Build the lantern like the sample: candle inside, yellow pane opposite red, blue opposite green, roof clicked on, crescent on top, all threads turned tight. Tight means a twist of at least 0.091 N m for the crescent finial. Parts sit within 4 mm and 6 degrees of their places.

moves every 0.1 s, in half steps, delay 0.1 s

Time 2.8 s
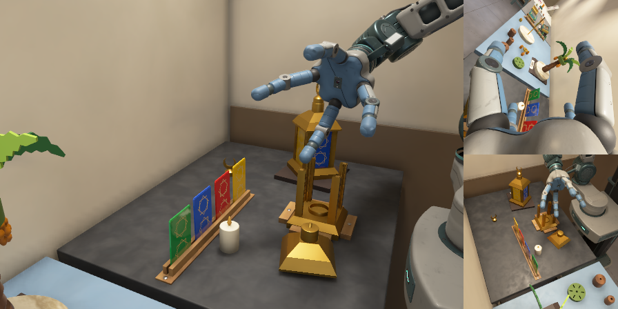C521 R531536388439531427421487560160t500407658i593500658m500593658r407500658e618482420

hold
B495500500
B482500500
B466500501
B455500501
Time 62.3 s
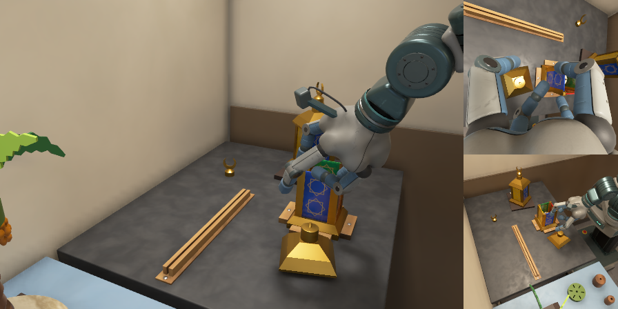C521 R537568392470582549587503548105t500438657i547500658m500562658r509500641e617486337

R497516484503464503500e503494450
R499518487503464503500e499494463
R500520487504464501500e493494474
R500520489504464501500e487494484
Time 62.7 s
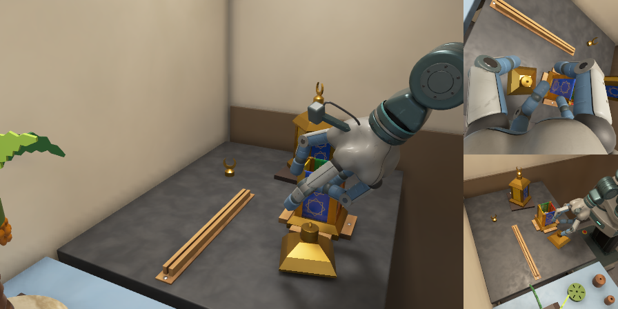C521 R536571387455580540569502573105t500438657i547500658m500562658r509500641e618484327

R501522492503464503500e482494496
R501524496503464503500e476494508
R503526499504464501500e473494520
R502524501504468501500e474496529
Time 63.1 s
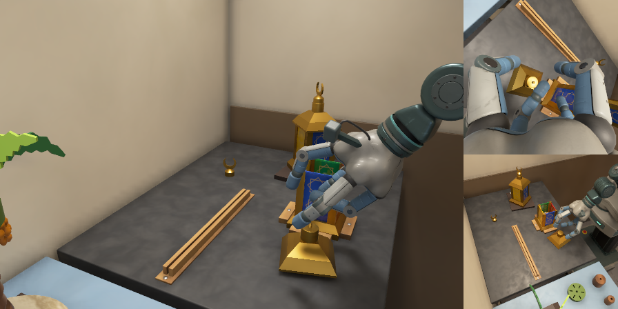C521 R536576385444578529547501588105t500438657i547500658m500562658r509500641e614483326

R499514502502480501500e485498522
hold
R500500500500498500500
hold
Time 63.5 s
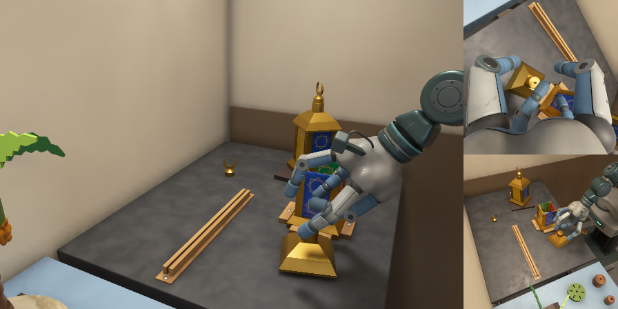C521 R535579385441577523535500593105t500438657i547500658m500562658r509500641e611482330

hold
Rt500523500m500482500r509500488
Rr513500485
Rm500482500r512500486
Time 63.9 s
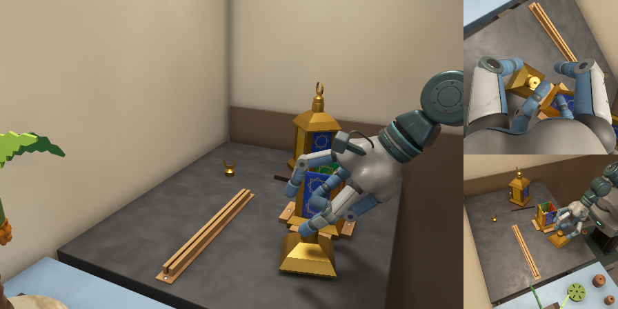C521 R536579385441577522535500594084t500450658i547500658m500554658r514500635e611482330

R500500500m500489500r508500488
Rt500502500r504500491
Rr502500492
Rr501500493
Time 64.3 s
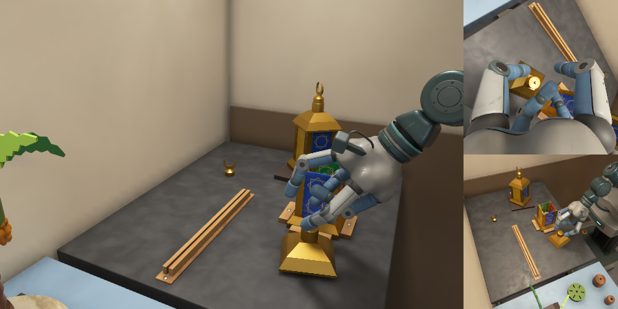C521 R536579385441577522535500594060t500461658i547500658m500540658r523500621e611482330

Rr501500493
Rr501500493
Rr500500493
Rr500500493
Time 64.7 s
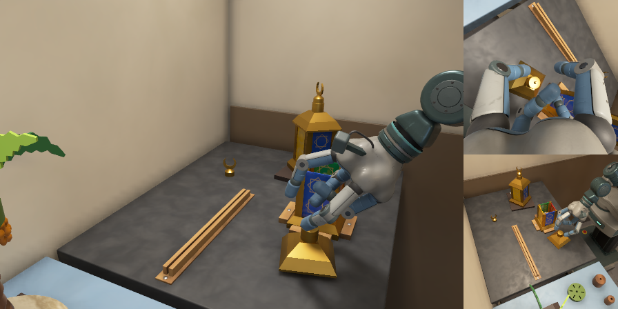C521 R536579385441577522535500594059t500461658i547500658m500539658r525500612e611482330

Rr500500493
Rr499500493
R500508500r499500493
R500524500499500502500r499500494
